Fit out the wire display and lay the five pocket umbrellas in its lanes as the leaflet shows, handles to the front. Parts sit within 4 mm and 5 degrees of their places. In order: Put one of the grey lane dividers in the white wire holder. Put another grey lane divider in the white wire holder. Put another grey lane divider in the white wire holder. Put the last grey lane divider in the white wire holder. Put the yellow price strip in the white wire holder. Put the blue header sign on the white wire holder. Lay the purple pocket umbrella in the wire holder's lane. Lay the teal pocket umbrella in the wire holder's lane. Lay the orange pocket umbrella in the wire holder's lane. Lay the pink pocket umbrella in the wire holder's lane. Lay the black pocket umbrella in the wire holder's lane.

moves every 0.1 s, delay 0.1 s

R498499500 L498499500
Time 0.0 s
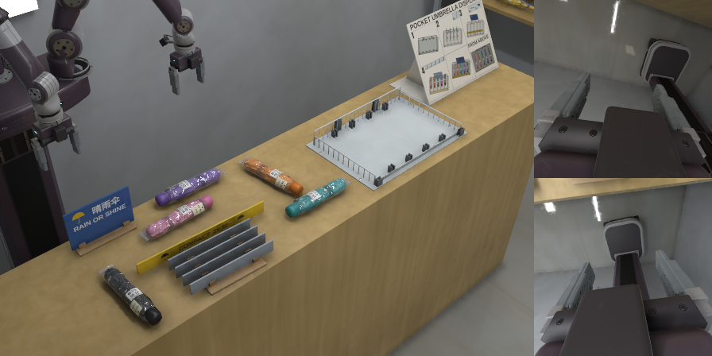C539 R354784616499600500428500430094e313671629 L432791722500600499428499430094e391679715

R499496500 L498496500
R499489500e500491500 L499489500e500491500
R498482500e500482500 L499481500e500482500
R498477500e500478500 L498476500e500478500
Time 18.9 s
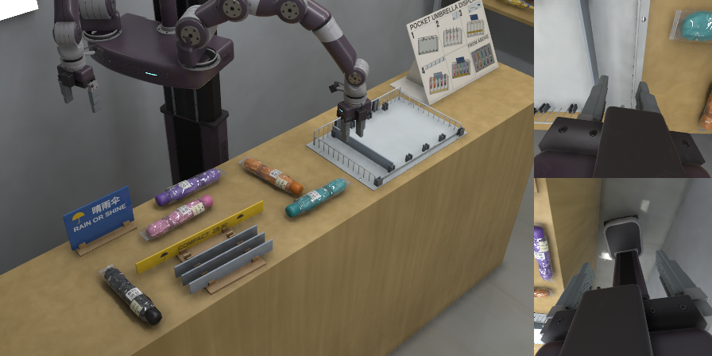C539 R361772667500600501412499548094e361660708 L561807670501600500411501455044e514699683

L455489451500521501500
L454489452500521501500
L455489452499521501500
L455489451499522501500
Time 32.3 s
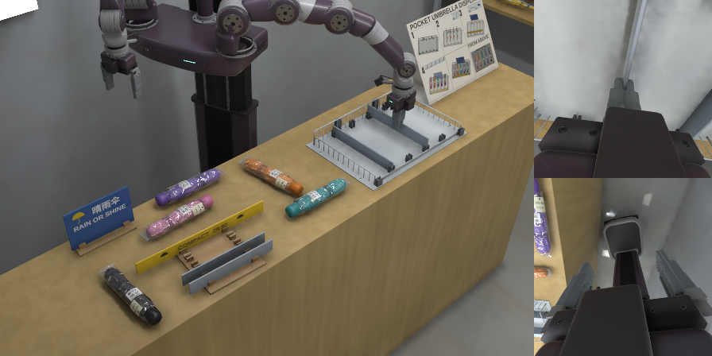C539 R389772685500600501412499548094e389660727 L606825711500600500423500436004e551725715

L498504500
L498504500
L498505500
L498504500
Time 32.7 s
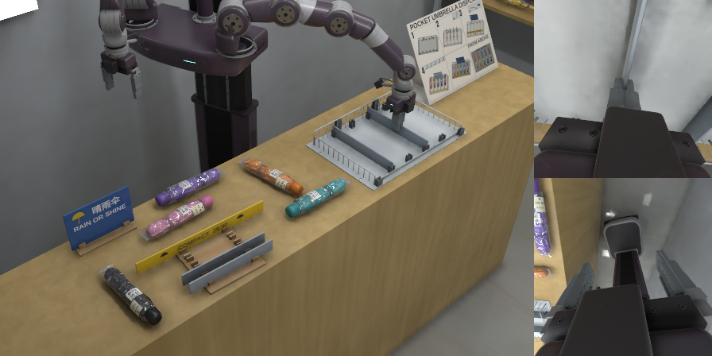C539 R389772685500600501412499548094e389660727 L606827711500600500423500436004e551727715

L498502500
hold
hold
L498501500500500500510
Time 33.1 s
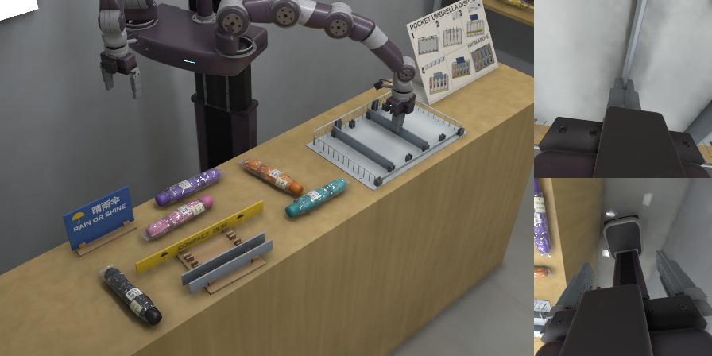C539 R388772685500600501412500548094e389660727 L606828711500600500423500436004e551729715

L498500500500500500509
hold
hold
hold
hold
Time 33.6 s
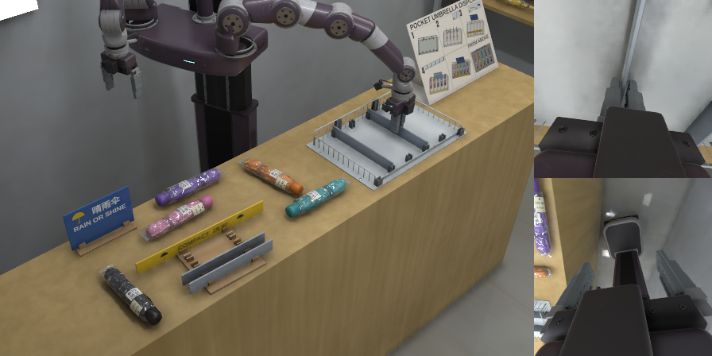C539 R389772685500600501412499548094e389660727 L606828711500600501423500436013e551729715

hold
L499486500
L498472499
L494461494500503500500
L488458487500506500531
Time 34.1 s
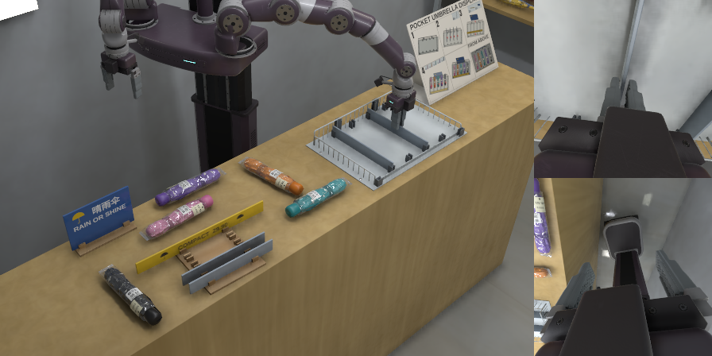C539 R389772685500600501412499548094e389660727 L606823711500600500423500436013e551723715

L478465475500510500500
L468476463500515501500
L462484455500519501500
L459487450500521501500
